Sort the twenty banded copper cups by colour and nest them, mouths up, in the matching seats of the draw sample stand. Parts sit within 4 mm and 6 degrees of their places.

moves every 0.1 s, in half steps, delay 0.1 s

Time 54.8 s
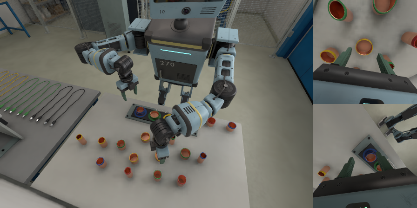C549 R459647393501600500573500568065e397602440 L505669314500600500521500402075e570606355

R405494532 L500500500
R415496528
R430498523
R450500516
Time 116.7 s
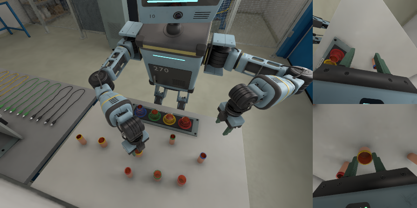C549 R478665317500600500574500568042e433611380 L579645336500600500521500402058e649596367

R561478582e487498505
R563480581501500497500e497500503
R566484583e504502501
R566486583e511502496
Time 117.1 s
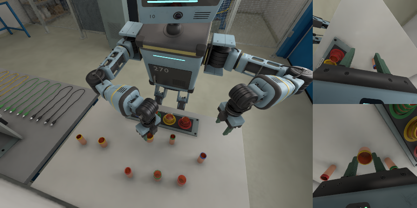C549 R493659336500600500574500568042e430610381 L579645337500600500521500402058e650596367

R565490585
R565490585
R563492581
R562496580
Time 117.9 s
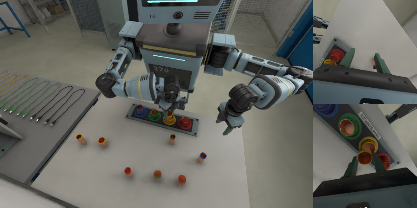C549 R518657368500600500574500568042e441613378 L579645337500600500521500402058e649596367

R506504511
R503500503
hold
hold
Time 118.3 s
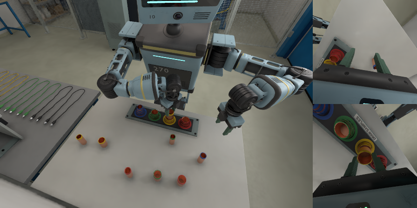C549 R520658371500600500574500568042e443614377 L579645337500600500521500402058e649596367

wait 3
R498506501
R499512503
R499516503
R500516500
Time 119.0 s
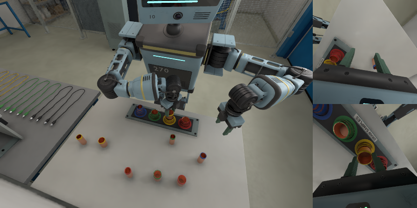C549 R520660371500600500574499568042e443614377 L579645337500600500521500402058e649596367

R500516500
R500516500
R500518500
R500522500
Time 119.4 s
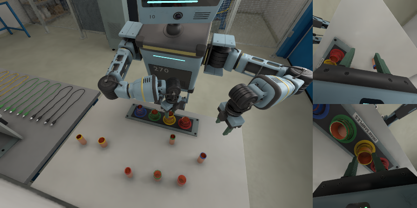C549 R520664371500600500574500568042e443616378 L579645337500600500521500402058e649596367

R500520500
R500516500
R500508500
hold
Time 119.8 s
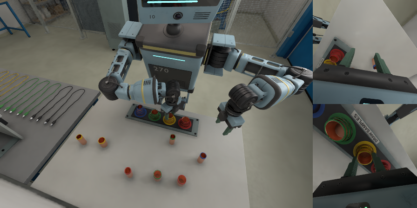C549 R520668371500600500574499568042e443619378 L579645337500600500521500402058e649596367

hold
R500500500500500500515
hold
hold
hold
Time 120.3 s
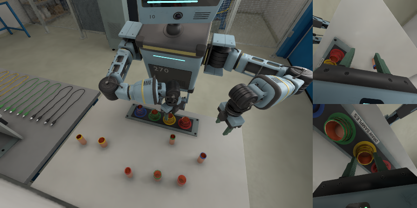C549 R520668371500600500574500568049e443619379 L579645337500600500521500402058e649596367

R500494500
R500480500
R487466494
R467456484
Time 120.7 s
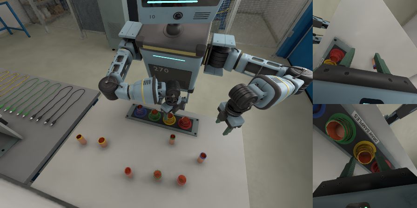C549 R520666371500600500574500567057e443618378 L579645337500600500521500402058e649596367

R441458472500500500497
R417472464
R404486458
R402494457
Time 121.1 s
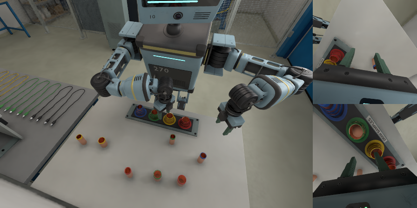C549 R508658365500600500574500568054e432613381 L579645337500600500521500402058e649596367

R402498457e428486536
R402500457e433486539
R401502455e440490541
R401504455e448492540
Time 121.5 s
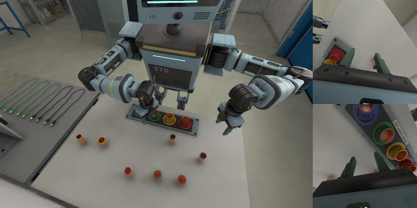C549 R489657357501600500574499568054e416611389 L579645337500600500521500402058e650596367

R402506457
R402506457
R402506457
R402506457
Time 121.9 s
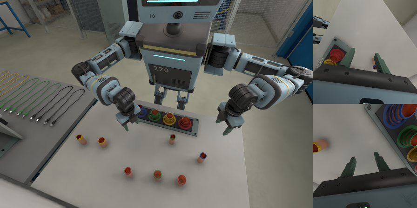C549 R465658347501600501574499568054e406610397 L579645337500600500521500402058e649596367

R402508457
R402508457
R407508459
R420508465
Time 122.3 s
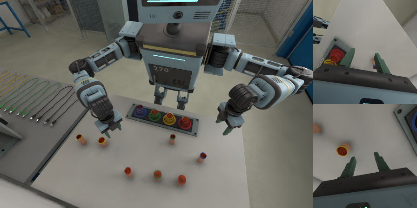C549 R443659337501600501574499568054e401609403 L579645337500600500521500402058e649596367

R439510473
R464512483499500503500
R485510493
R495506498
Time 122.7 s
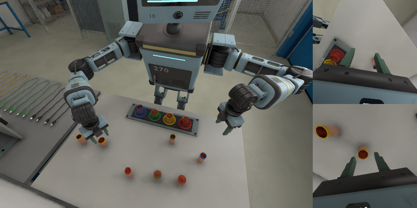C549 R429661332501600500574499568054e401609403 L579645337500600500521500402058e649596367

Re497492499
hold
hold
hold
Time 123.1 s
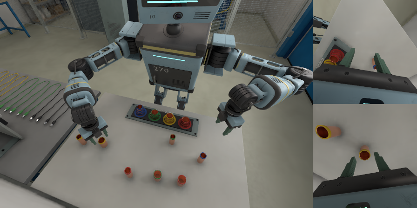C549 R429662331500600500574500568054e400609403 L579645337500600500521500402058e649596367

hold
hold
R500506500
R502512499
R502520499
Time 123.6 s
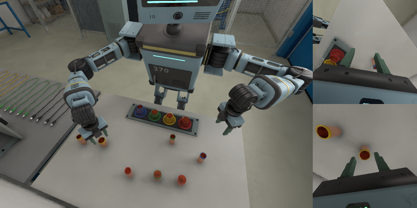C549 R429663331500600500574500568054e400609403 L579645337500600500521500402058e649596367

R500524500
R500520500
R500514500
hold
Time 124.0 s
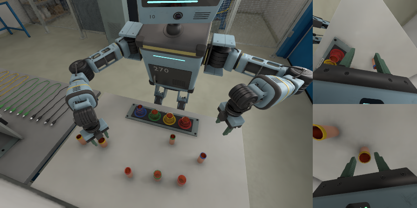C549 R429667331500600500574500568054e401611403 L579645337500600500521500402058e649596367

hold
R500500500500500500471
hold
hold
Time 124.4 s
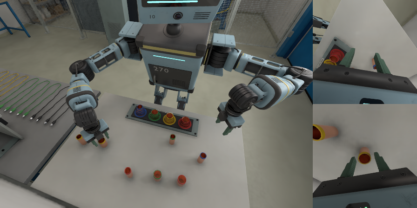C549 R429668331500600500574500568054e401611403 L579645337500600500521500402058e649596367

hold
hold
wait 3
R507490502
R517480507
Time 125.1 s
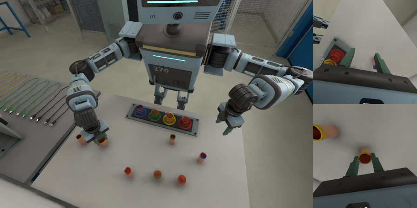C549 R429668331500600500574500568036e401611403 L579645337500600500521500402058e649596367

R542468517
R565464528
R581466537
R589470540
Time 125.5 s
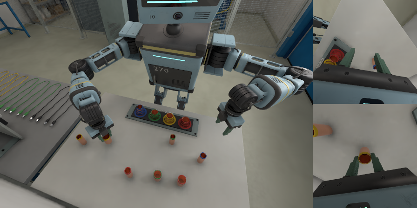C549 R437662335500600500574500568036e401610403 L579645337500600500521500402058e649596367

R591474542e515492482
R595476540e522490477
R595478540e527494473
R593480541e532498470
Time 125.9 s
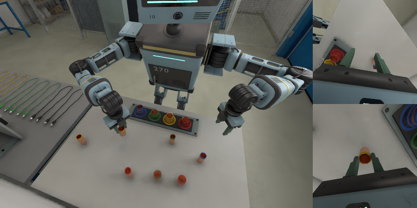C549 R455657342500600500574500568036e404608399 L579645337500600500521500402058e649596367

R594484543e537500466
R596482542e542498464
R596484542e547500464
R596486542e554498461
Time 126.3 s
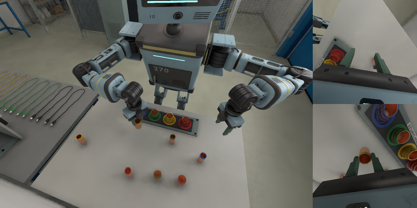C549 R478653352500600500574500568036e412608392 L579645337500600500521500402058e649596367

R596488542501500497500e561498461
R594490543e565498462
R596490542
R594496543500500500500
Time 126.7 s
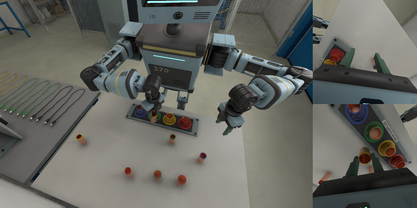C549 R496650360500600500574499567036e425607383 L579645337500600500521500402058e649596367

R581498537
R568504531
R545508520
R523510511
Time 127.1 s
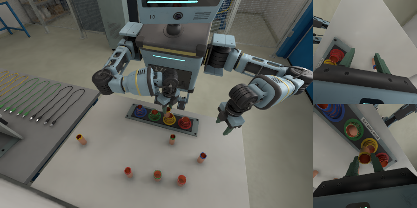C549 R517650369500600500574500567036e441608377 L579645337500600500521500402058e649596367

R508506504
R503502501
hold
hold
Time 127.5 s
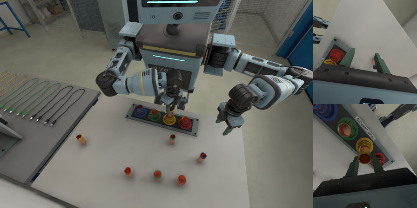C549 R520652371500600500574500567036e443609376 L579645337500600500521500402058e649596367

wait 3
R498506501
R498514501
R498518501
R500516500
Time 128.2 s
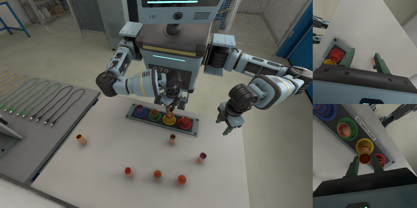C549 R520654371500600500574500568036e443610376 L579645337500600500521500402058e649596367

R501516502
R501514502
R500518500
R500522500
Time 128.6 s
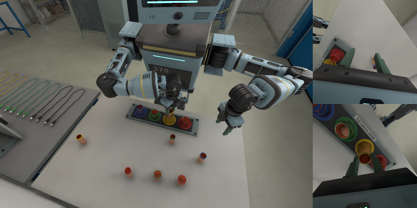C549 R520657371500600500574500568036e443612377 L579645337500600500521500402058e649596367

R500526500
R500526500
R500520500
R500512500
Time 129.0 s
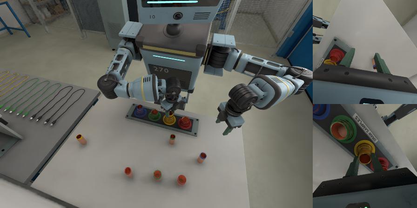C549 R520663371500600500574500568036e443615377 L579645337500600500521500402058e649596367

R500506500
hold
R500500500
hold
R500500500500500500515 L497500499500500500497
L489502493e492492490
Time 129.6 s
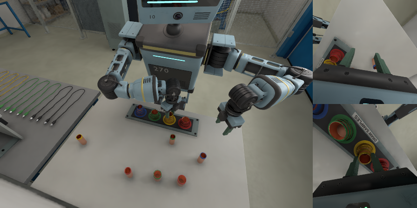C549 R520664371500600500574500567036e443616378 L579645337500600500521500402058e649596367

R500498500 L478504485
R498486501 L456506471
R494472500 L435512462
R475448502 L421514452
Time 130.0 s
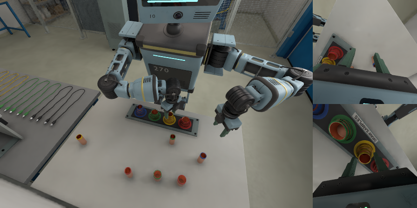C549 R520664371500600500574500567051e443615378 L575646334500600500521500402055e645595361

R455432505 L413516446
R431434510 L411516447
R411448513e414450527 L413516446e415500446
R399464515e400444540 L413516446e413498453
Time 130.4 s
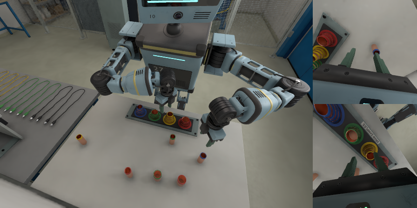C549 R511650372501600500574500568051e434609379 L555650322500600500521500402055e628596347

R395474516e400464553 L413514446
R393482517e401486563 L412516444
R392488518e407496572 L412516444
R392494518e411500583 L413518446
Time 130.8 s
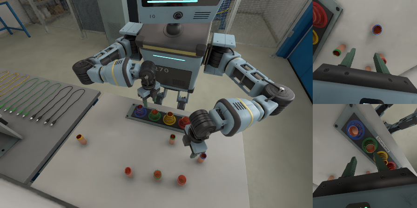C549 R488644376501600500574500568051e412601391 L536653311500600500521500402055e608597338

R391498516e416500592 L413516446
R392502518e424500597 L415518446
R392504518 L415520447
R393504515 L426514452
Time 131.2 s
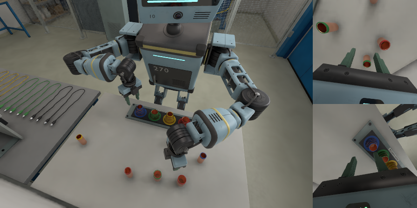C549 R464644380501600500574499568051e394601411 L517658300500600501521501402055e585599335

R392506518 L439516460
R392508518 L460514472
R395508516 L477510483
R407506514 L490504491
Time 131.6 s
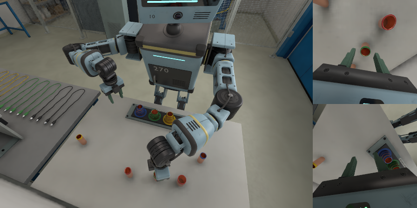C549 R441645384501600500574499568051e383601435 L503661292500600501521501402055e565601337

R421504511 L499500496498500501500
R443504508
R466502506
R484500502
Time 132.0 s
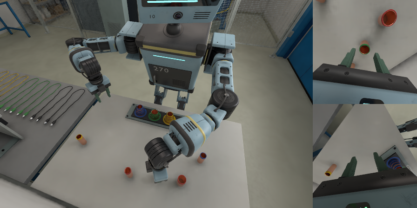C549 R424646387501600500574499568051e380601451 L502661290500600500521500402055e564602337

L500500500
R500500500
hold
L500502500
L498510501
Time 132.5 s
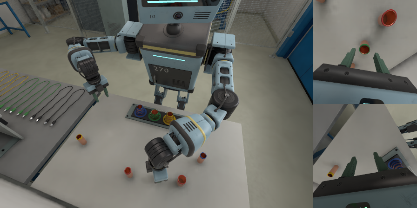C549 R422646387501600500574499568051e380601452 L502661290500600500521500402055e564602337

L496520501
L498530501
L500536500
L499532498
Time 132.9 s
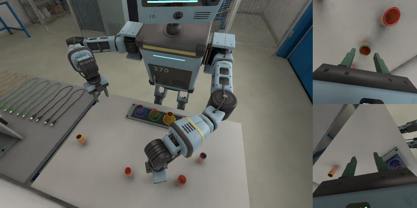C549 R422646387501600500574499568051e380601452 L502664291500600500521500402055e563604337

L499520498
L500510500
hold
hold
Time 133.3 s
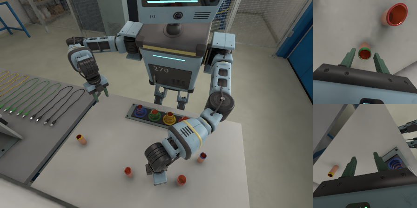C549 R422646387501600500574499568051e380601452 L502670290500600500521500402055e562607338

L500500500500500500470
hold
hold
hold
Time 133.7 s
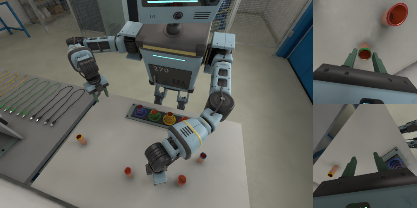C549 R422646387501600500574499568051e380601452 L502670290500600500521500402038e562607338

hold
hold
L500490506
L500480519
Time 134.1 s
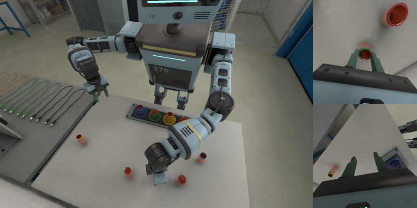C549 R422646387501600500574499568051e380601452 L502670291500600500521500402035e562607338

L498468543e535478490
L495466570e545476490
L495468587e543480491
L495472598e538486495
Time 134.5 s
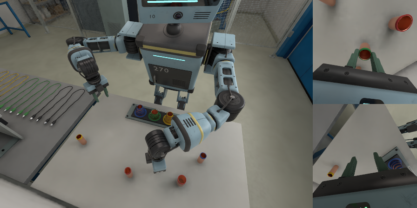C549 R422646387501600500574499568051e380600452 L501664302500600499521499402035e569603336

L494476602e528488496
L494478602e520488497
L495482604e512492498
L495482604e502492499
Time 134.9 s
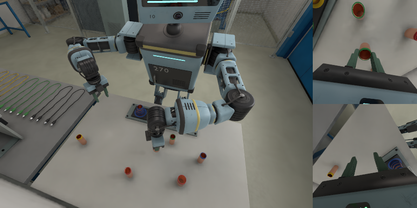C549 R422646387501600500574499568051e380601452 L500659323500600499521499402035e576600335

L493484605502500499500e498492501
L493486605e485492501
L493486605e484494502
L493488605502500499500e475496502
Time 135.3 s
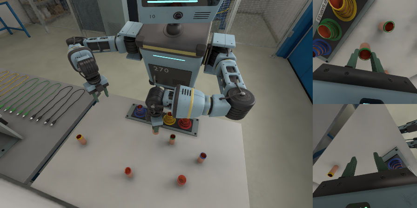C549 R422646387501600500574499568051e380601452 L499655346500600499521499402035e576598335

L494490602e467496503
Re500496500 L494494602e462498505
L494494589502500499500e460498508
L495496574e466498506
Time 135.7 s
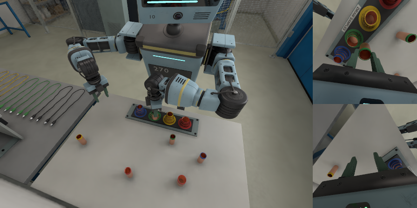C549 R422646387501600500574499568051e380600452 L498653368500600499521499402035e569597336

L499504549
L499504528
L498502513
L499502504
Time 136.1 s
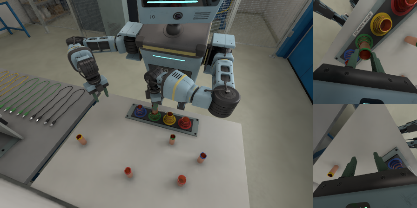C549 R422646387501600500574499568051e380600452 L497654377500600499521500402035e563597337

hold
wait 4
L499502498
L497506499
L497512499
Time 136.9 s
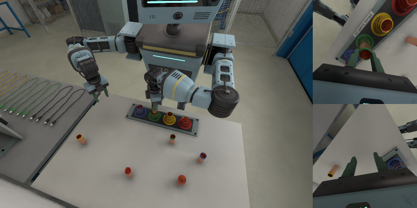C549 R422646387501600500574499568051e380600452 L497654377500600500521500402035e563598337

L498516501
L500516500
L500514500
L500518500
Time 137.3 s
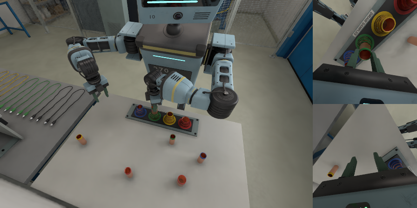C549 R422646387501600500574499568051e380600452 L497658377500600500521500402035e562600337

L501522502
L501524502
L500524500
L500520500
